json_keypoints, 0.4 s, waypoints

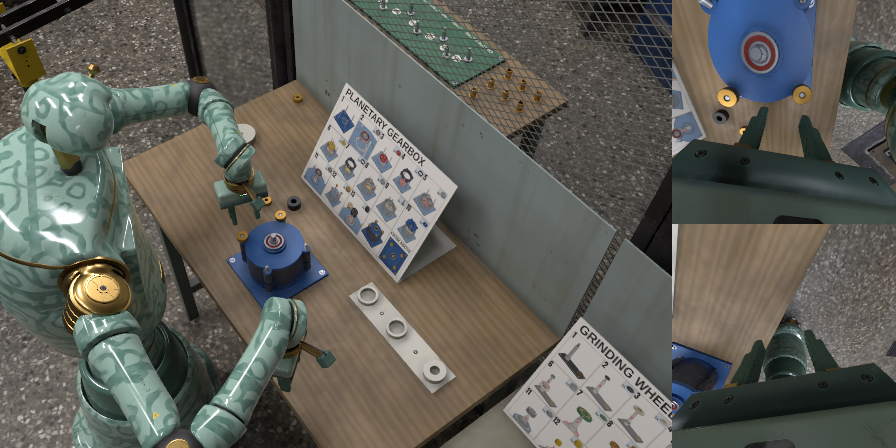R 369 -342 173, 1 1 -100, -50 -87 -1, 55. L 364 85 152, 0 0 -100, -100 -7 0, 44. Base. Camera 281 -987 1511, 16 58 -80, 96 -28 0
{"right": {"points": [368.1, -342.5, 293.4, 387.6, -309.2, 173.7, 349.9, -374.5, 173.1]}, "left": {"points": [364.3, 85.2, 272.4, 332.5, 82.8, 152.4, 396.2, 87.5, 152.4]}, "base": [0.0, 0.0, 0.000]}

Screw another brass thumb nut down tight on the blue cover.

{"right": {"points": [368.2, -342.4, 293.5, 387.7, -309.0, 173.8, 349.9, -374.2, 173.2]}, "left": {"points": [384.9, 127.2, 252.5, 361.5, 105.3, 132.5, 408.3, 148.9, 132.4]}, "base": [0.0, -0.1, 0.000]}
